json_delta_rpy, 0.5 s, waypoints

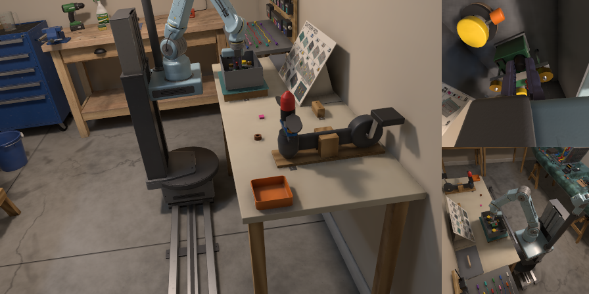R 378 -256 947, 0 0 -100, -99 17 0, 14. Base. Camera 219 -1947 1539, 1 85 -52, 99 -8 -11

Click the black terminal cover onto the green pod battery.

{"arm": {"position": {"x": 0.0, "y": 0.0, "z": -17.0}, "grip": 0.00}, "base": {"forward": -0.1, "left": -0.2, "turn_left": 0.0}}
